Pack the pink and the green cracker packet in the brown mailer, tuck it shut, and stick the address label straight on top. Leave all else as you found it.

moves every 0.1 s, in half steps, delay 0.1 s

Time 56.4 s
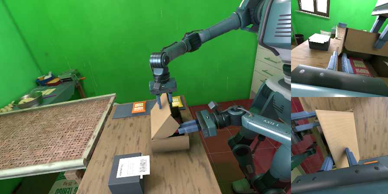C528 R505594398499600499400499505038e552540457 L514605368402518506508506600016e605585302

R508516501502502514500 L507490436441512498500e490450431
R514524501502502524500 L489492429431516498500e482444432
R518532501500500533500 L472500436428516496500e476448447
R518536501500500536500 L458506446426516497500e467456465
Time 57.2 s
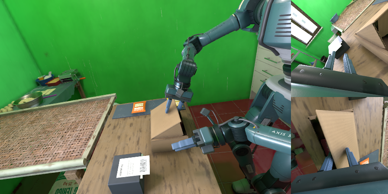C528 R510604397459591501409459505038e557548467 L503606345404528505527585544026e596567283

R511528502 L437518477440512496500
R513518502500500490508 L452514482453510498500
R513510502499502472500e493490493 L470510489469506499500
R511504502499502462512 L483506495484504499500
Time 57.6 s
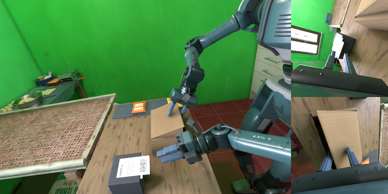C528 R513609397453588500412453505044e559551469 L491609341405530501530595508026e587564286

R511504502499500458500 L491502497
R510502500499500458510 L498500498
R514504500501500457500
R510510500501500459500
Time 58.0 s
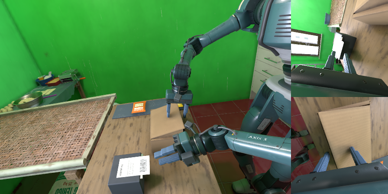C528 R515609398481598500402481505065e557549466 L489610340405531501531595500026e585564287

R508518501499500462500
R506518501498500468500
R504518501500500480500
R504514501500500490500
